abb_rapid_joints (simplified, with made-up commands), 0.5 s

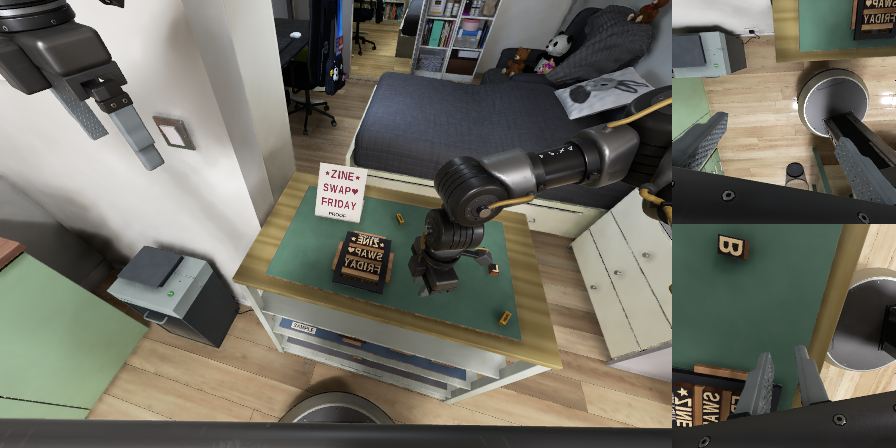R joints 96 27 -115 125 -68 -8 86, 408 -190 81, 0 1 -100, -99 -17 0, 23. L joints 156 33 -124 116 -75 50 132, 410 270 449, 0 0 -100, -52 -86 0, 110. Torso joints 690. Camera 127 1 636, 64 1 -77, 1 -100 0
T_ROB_R: MoveAbsJ [96.3,27.1,-115.2,125.2,-68.1,-8.1,85.8], v10, fine, tool0;
T_ROB_R: g_MoveTo 23.1;
T_ROB_L: MoveAbsJ [155.7,33.3,-124.4,115.9,-74.6,49.6,131.7], v10, fine, tool0;
T_ROB_L: g_MoveTo 110.0;
Set_torso [689.6];

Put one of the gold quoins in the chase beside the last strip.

T_ROB_R: MoveAbsJ [99.1,54.3,-122.0,131.8,-67.9,-11.9,36.9], v400, fine, tool0;
T_ROB_L: MoveAbsJ [155.6,33.4,-124.4,116.0,-74.6,49.5,131.6], v10, fine, tool0;
